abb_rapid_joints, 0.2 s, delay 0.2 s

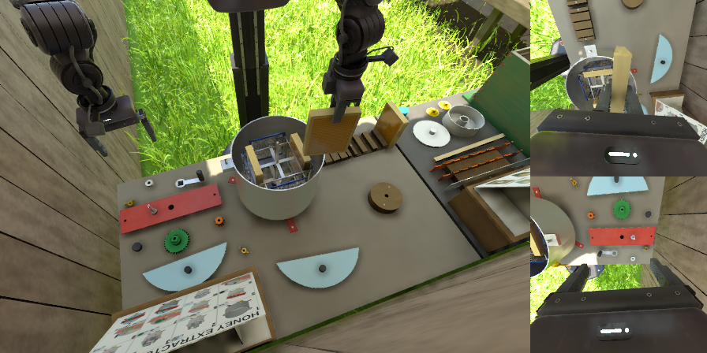R joints 119 59 -130 96 -74 12 111, 487 -366 430, 0 0 -100, 23 -97 0, 110. L joints 114 31 -118 97 -72 19 60, 507 153 464, -1 0 -100, 100 -5 -1, 23. Torso joints 919. Base. Camera 957 -88 945, -52 7 -85, 16 99 -1
T_ROB_R: MoveAbsJ [118.5,58.8,-129.9,96.1,-73.6,12.5,110.8], vmax, fine, tool0;
T_ROB_R: g_MoveTo 110.0;
T_ROB_L: MoveAbsJ [114.4,31.2,-118.4,96.6,-72.5,18.9,60.2], vmax, fine, tool0;
T_ROB_L: g_MoveTo 23.4;
Set_torso [918.5];
Set_base [0.0,0.0,0.0];

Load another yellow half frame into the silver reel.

T_ROB_R: MoveAbsJ [118.7,58.9,-129.9,96.2,-73.7,12.5,110.9], vmax, fine, tool0;
T_ROB_L: MoveAbsJ [109.6,16.4,-115.2,87.6,-70.9,19.2,79.1], vmax, fine, tool0;
T_ROB_L: g_MoveTo 0.4;
Set_base [0.1,0.0,0.0];
